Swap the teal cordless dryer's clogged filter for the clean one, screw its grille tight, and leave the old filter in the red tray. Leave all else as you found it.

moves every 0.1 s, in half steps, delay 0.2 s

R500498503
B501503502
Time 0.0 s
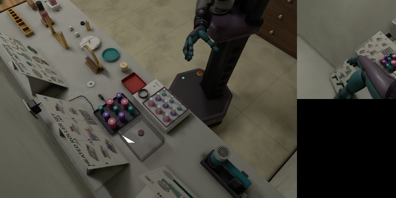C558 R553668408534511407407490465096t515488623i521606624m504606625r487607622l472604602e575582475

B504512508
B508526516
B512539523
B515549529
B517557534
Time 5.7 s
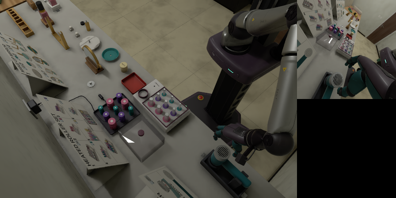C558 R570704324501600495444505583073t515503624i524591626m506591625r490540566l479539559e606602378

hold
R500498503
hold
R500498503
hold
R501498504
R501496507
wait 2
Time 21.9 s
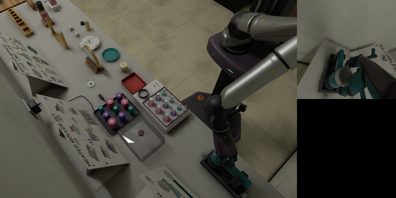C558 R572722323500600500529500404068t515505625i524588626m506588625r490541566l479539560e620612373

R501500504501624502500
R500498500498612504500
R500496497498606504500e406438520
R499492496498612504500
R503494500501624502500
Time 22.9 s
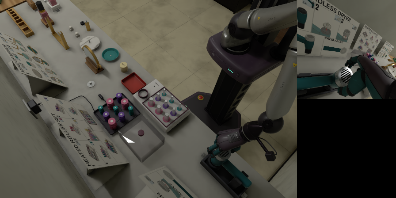C558 R571722323499600499400499495068t515505625i524588626m506588625r490541566l479539560e617602381

R503500500502592499500t500504500i500496500m500495500
R502498499502556499500t500504500i500496500m500497500
hold
R500498500500508500500t500506500i500497500m500496500r500500499l500501499
Rt501518498i499491499m500490498r500500497l501501498
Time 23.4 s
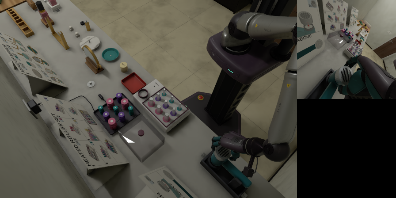C558 R572722323500600500425500566059t515509625i524584626m506583626r490541566l479539560e613612371

Rt503536492i498482497m500482495l501500497
Rt504546485i498476495m499477492r500500497l501500497
Rr500500497
R500498503500492500500i498475495m499475493r500500497l500500498
R500498503500468500500t504540488i498478496m500478494r500500497l500500498
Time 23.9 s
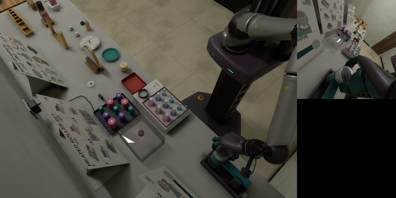C558 R572722323500600500427500569051t515514624i524581625m506580625r490541563l479539557e613613370

R500498503500438500500t503533491i498481497m501481495r500500497l500500498
R500498503500404500500t502525495i499486498m501486497l500501498
R500498503500382500500t501518497i499490499m501489498r500501497l500501498
R501498502500370500500t501513498i499492499m500492498l500501498
R501498502498366501500t500509499i499494500m500493499l500501498
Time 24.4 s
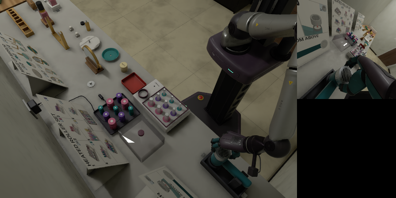C558 R571722323500600500411500546051t515514625i524580625m506579625r490540559l479540554e615609374

R501498502498364501500m500494499r499501499e507458547
R501498502498366501500t501517498i499492499m500491498r499502499l500501500
R504500505500374500500t502528495i499487498m500487497r500501500
R505500506502384499500t503537491i498482497m500483495r500501500e589538499
R507500508502384499500i498483497e574550481
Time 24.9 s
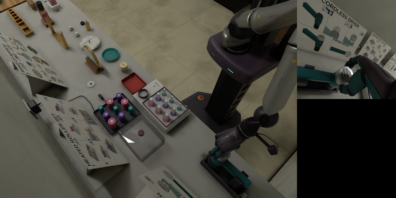C558 R571722323499600500411499454053t515512624i524580626m506579625r490542557l478541551e617599384

R503498503500378500500t503535492e528548462
R500498500497370500500t502532493i499484497m500484496r500500499l500500499
R500498500497366500500t502529494i499486498m501486497e437532443
R498498501499364498500t501525496i499488499m501488498
R498498501499364498500t501521497i499491499m501491498e418538442
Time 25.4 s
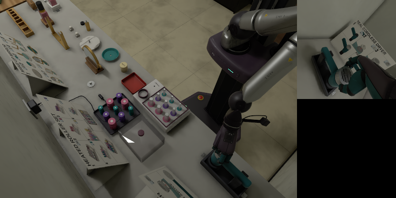C558 R572722323499600501478501403051t515513624i524579625m505578625r490543557l478542551e626605381

R498498501500364497500t500518498i499492499m500492498r500501500
R498498501500364497500t500516498i499493499m500492498
R500498503500364497500
R498498501502366499500t501523497i499490499m500490498e451560455
R498498501502366499500t502528495i498487498m500487497
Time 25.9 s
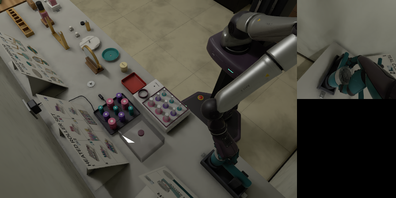C558 R572722323499600500568501426052t515512625i524579625m506579625r490543556l478542551e610612370

R498498501500366500500t502530494i498486498m500486497
R498498501500364500500
R498498501500366500500t501528494
R500498500502374499500t501527495
R500498500502390499500t501524496i499488498m501488497
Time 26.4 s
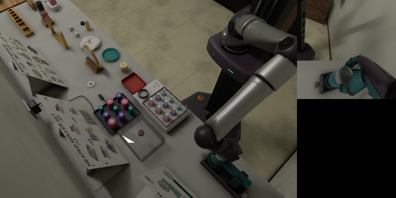C558 R572722323500600499599500514051t515513624i524580625m506579626r490543556l478542551e603624363

R501498502500418500500t500511499i499495500m500494499
R501498502500450500500t500499500i500501500m500501500
R501498502500476500500t500498500i500503500m500503500
Rt500496500i500504500m500505500
Rt499493500i500508500m500509500r500499502l500499501
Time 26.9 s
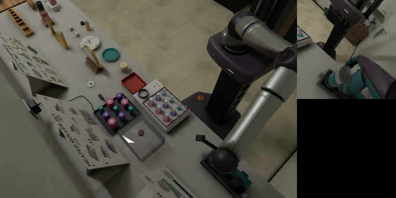C558 R572722323501600500565500576053t516512625i524580626m506579626r490543556l478542551e606630360

Rr500498506l501498506
Rt500497500i500503500m501504500r500499504l500499504
Rr500498506l501499503
R501498504498508501500t500501500r500499505l501499503
R501498504498532501500r500498503
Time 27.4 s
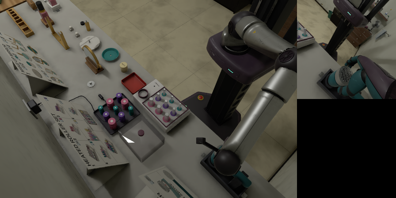C558 R572722323501600500562499579069t515505625i524589626m506589626r490542561l478540555e606631360

R501498504500562500500r500500502
R500498503500594500500r500500501l500500502
R500498503500616500500
R500498503500628500500e492460518
R500498503499634498500
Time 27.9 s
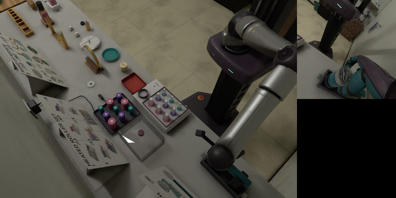C558 R572722323500600500581500558068t515505625i524588626m507589626r490540565l479539558e604629360

R500498503499634498500
R501498504499634498500
R501496504500632500500e543446537
R501498504498632501500
R500498503498632501500
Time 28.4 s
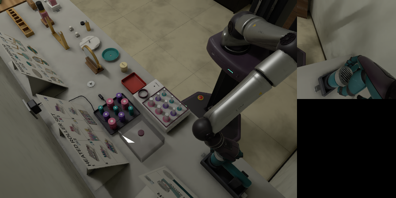C558 R572722323500600500595500469068t515505625i524588626m507589626r490540566l479539559e604619365

R500498503498632501500e573456551
R500498506500634500500
R500498506501634502500e591470556
R502498506501634502500
R501498504500632503500
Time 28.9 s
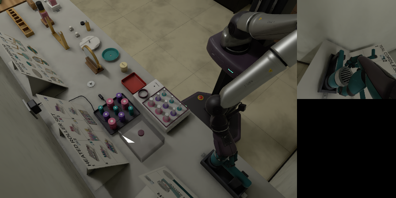C558 R571722323501600500530500405068t515505625i524588626m507588626r490540566l479539559e617609374

R503498503500628503500
R501500502500624503500
R500496500500624503500
R500494500500628503500
R503494500501630502500
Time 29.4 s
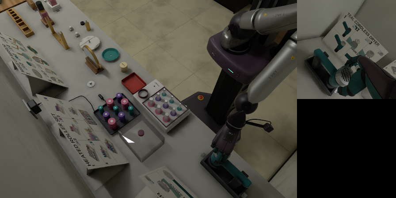C558 R571722324501600500441501420068t515505625i524588626m507588626r490540566l479539559e625601385

R507498502503632500500
R507500502503632500500
R507500502502630499500t500504500i500496500m500495500
R506500500502616499500
R503500500502596499500i500496500m500495500e476550452
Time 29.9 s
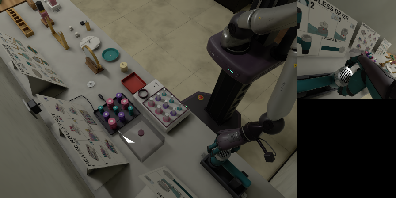C558 R571721324500600499400500500068t515505625i524588626m507588626r490540566l479539559e618602381

R503500500502562499500t500504500i500496500m500496500
R502498499502532499500t500499500i500500499m500499500
Rt500511499i499495499m500494498r500500499l500500499
R500498500500502500500t502527496i499487499m499486497r500500497l500501498
Rt503543488i498478497m499478494l501500497
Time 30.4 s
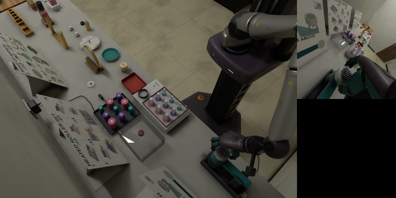C558 R572722324500600500419500559057t515510625i524582625m507582626r490540566l479539559e615610373

R500498503500496500500t504546485i498476496m499477493r500500497l501501497
R500498503500472500500t504547483i498475494m500475492r500500497
R500498503500444500500t504543486i498476495m500477493l500500498
R500498503498410501500t503537489i498480496m500480494r500500497l500500498
R500498503498388501500t502530493i498484498m500484496l500500498
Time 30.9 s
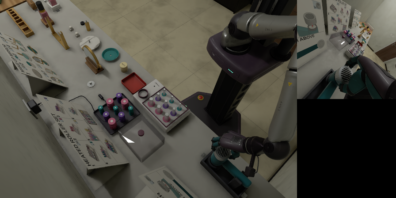C558 R571722323500600500418500557050t515514624i524580625m506579625r490540562l479540556e615610373

R501498502498374501500t501521496i498488499m500488498r500501497l500501498
R501498502500368500500t500515498i499491499m501491499l500501498
R501498502500366500500t500511499i499493499m501493499r500501498l500501498
R503498500500366500500t500509499i499495499m501494499r499501498
R505500503500370500500t501512499i499494500m500494499l500501499
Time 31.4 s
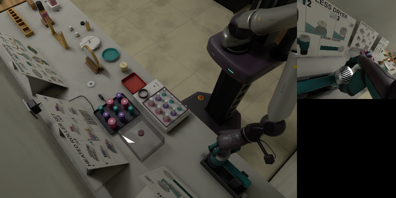C558 R571721323500600500401500485052t515513624i524580625m506579625r491541558l479540553e618601382

R505500506500374500500t502521497i499491499m500491498r499501500l500501500e579542490
R505498506500374500500t503531494i499486498m500486496e558554469
R504498505499372498500t503537491i498482497m500483495r500501500e510550454
R501498502499368498500t503536491
R501498502499368498500t502534492i498483497e429532443
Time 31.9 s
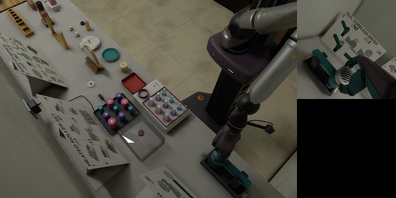C558 R571721323500600501453501412052t515513624i524580625m506579625r490542557l478542551e627603384

R500498503499368498500t502531493i498485497m500485496r500501499
R500498503499368498500t502527495i499486498m500487497
R500498503500366497500t501523496i499489499m500489498l500500499e422546446
R500498503500366497500t501520497i499490499m500490498
R500498503500366497500t501518497i498491499m500491498
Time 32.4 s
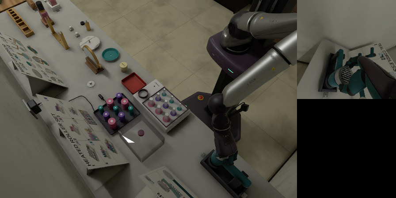C558 R572721323498600500543501410051t515513624i524580625m506579625r490543556l478542551e615610373

R500498503500368497500t501517498
R498498501502368499500t501519498i499490499e469560461
R500498503502368499500t501524496i499488498m501488497
R500500503502368499500t501529494i499486498m501486496
R500498503502368499500t501530494i498485498
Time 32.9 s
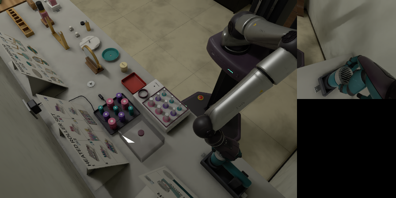C558 R572721323500600499599500484052t515512624i523580625m506579625r490543556l478542551e604620365

R500498503500380500500
R500498503500396500500t502528494i498486498
R501496502500430500500m500486497
R501492502500462500500t502527495i498487498m500487497
R500486503t502526495
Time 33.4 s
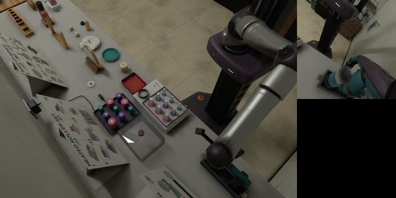C558 R571721323500600500574500567051t514513624i524580625m506579625r490543556l478542551e605629360

R500480503t502524496i498488498m500488497
R500482503t502523496
R501488502t502522496i499489498m500489497
Ri499489499
Rt502523496
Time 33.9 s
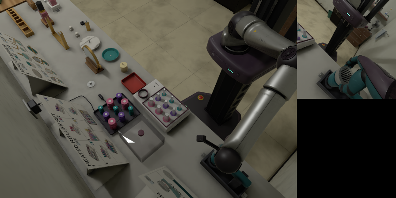C558 R571719323500600500562500578051t515513624i524580625m506579625r490543556l478542551e607629360

Rt502526495i498487498m500488497
Rt502528495i498486498m500487497
R500490503
R500470503
R495444507500504500500
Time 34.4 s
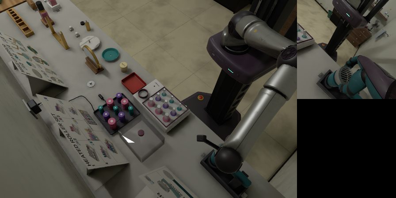C558 R571718323500600500562500578051t515513624i524580625m506579625r490543556l478542551e607629361

R486420517500512500500t502526495i498487498
R468412533500518500500
R444426557500526500500
R427460571500530500500
R422514575500534500500
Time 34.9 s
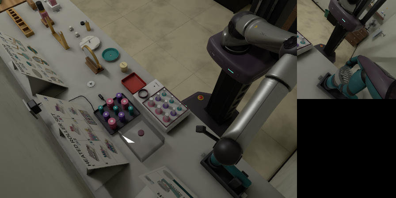C558 R568706326500600500567500574051t515513624i524580625m506579625r490543556l478542551e606622363

R430560569500536500500
R445596556503540500500e459544474
R457614542501540502500e460558469
R468624533501540502500e461568467
R477628525498538501500
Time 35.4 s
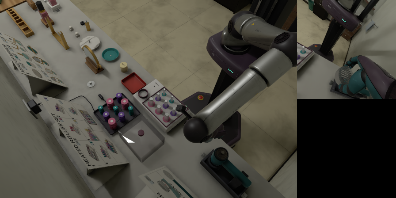C558 R554713339500600500584500555051t515513624i524580625m506579625r490543556l478542551e599620364

R483632520500538500500
R489632515500534500500
R492630512500530500500
R495622510498524501500
R498604507498518501500
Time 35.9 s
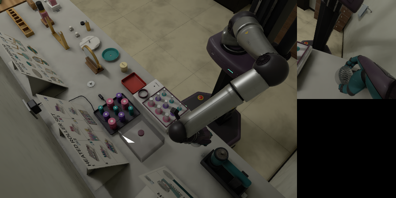C558 R550740343500600501595499531051t515513624i524580625m506579625r490543556l478542551e590634358

R500582503
R501556502
R501536502497502500500t501515498i499492499m500493498
R500518503t500503500i500499500m500499500
R500506503t500498500i500502500m500502500
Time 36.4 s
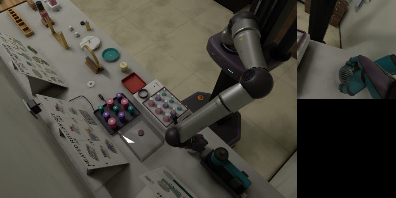C558 R549759344500600501598500521051t515513624i524580625m506579625r490543556l478542551e584648355

Rt500497500i500504500m500504500
Rt500493500i500508500m500508500r500499501l500499501
Rt500490500i500511500m500511500r500499502
Rt500493500i500507500m500508500r500498506l500499504
Rt500497500r500499504l501497505
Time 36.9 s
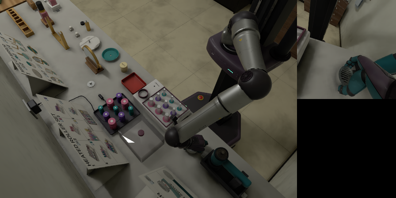C558 R549761344500600500598500521063t515507624i524586625m506585625r490543556l478541551e583649355

R500494503r500499507l501498506
R500484503t500501500r500499505l501499504
R500468503l501501503
R501450502l501500502
R501444502r500500501
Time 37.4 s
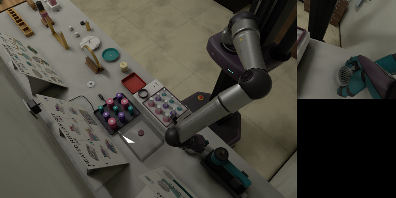C558 R549760344500600500598500521074t515502624i524591625m506591625r490540565l478539558e583649355

R501460502l500500501
hold
R500494503
hold
hold
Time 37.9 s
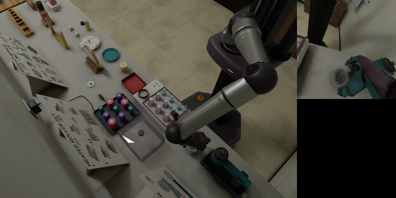C558 R549752344500600500598500521073t515503624i524591625m506591625r490540566l479539560e585643356

Rm500499500
Rt500497500i498503500m500489498
Rt500492500i495509500m499472487
Rt500488499i493512499m500457465
Rt500488498i493511498m500466458
Rm501482464
Rm501495481
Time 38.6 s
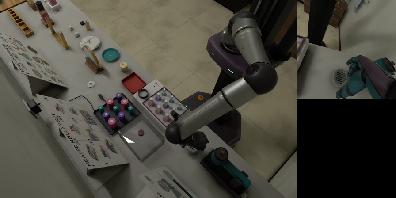C558 R549752344500600500598500521069t515493624i518602625m505553602r490540566l479539560e585643356

hold
hold
Rm500500499
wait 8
R501494504t500502501i500499501
R503474503498502501500t500518502i500488502
R503450503496506501500i500488502
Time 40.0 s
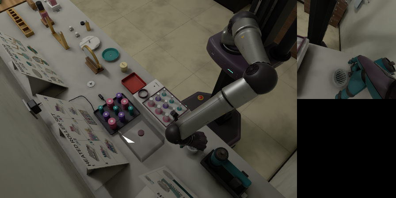C558 R549752344500600500598500521072t515488623i515606624m506544574r490540566l479539560e585643356

R503416500491512502500i500488501
R507392499486518502500t500509499e528414526
R513376494481522503500t500512500
R522370489477526501500t500514500i500495499
R530372479477528501500t500512500i500491499
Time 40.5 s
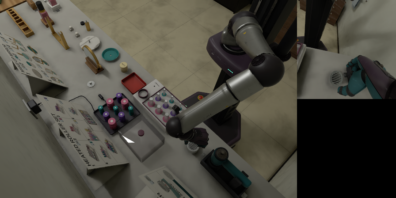C558 R550741344499600496599502515045t515506625i515590627m506544574r490540566l479539560e588633359

R540378470476530500500t500509500i500491500
R555392457475530498500t500508500i500489500
R571412444475530498500i500488500
R581448435477526498500t500502500i500488500
R581484432480522499500t500502500i500494500e552478524
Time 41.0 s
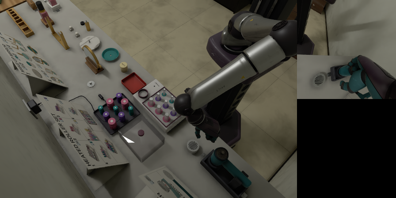C558 R556715338495598480600504495024t515523625i515580626m506544574r490540566l479539560e597611370

R566516445485516497500t500501500
R545532463490512498500t501510498i501491498m500500499r500500499l500500499
R522528483493506498500t500501499i500497499m501500500r500499500l501500500
Rt500499500i500499500m500500501r500499500
Rm500500501r500500501
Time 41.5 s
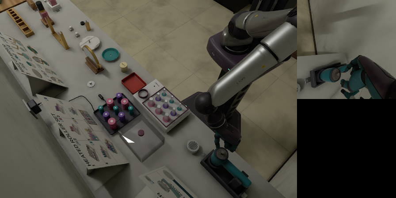C558 R570711325493595469598501479013t515528624i515568626m506544574r490540566l479539560e606606375

hold
hold
hold
R503514503
R504528505
R504536505
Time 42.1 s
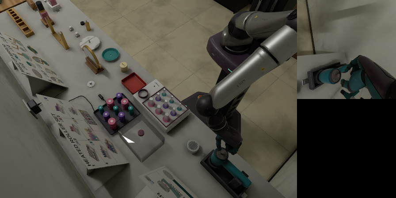C558 R571714324493594467598500478013t515527624i515567626m506543575r490540567l479539560e606606374

R503532503
R501526504
R500522503
R500514503
hold
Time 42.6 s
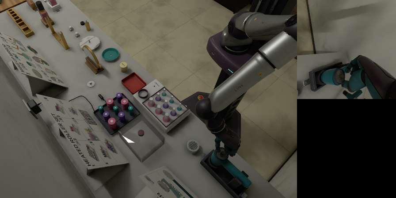C558 R572720324493594467598500478013t515527624i515567626m506543575r490540567l479539560e605610371

hold
Rt500506500i500495500
hold
Ri500495500
Rt500505500i500494500
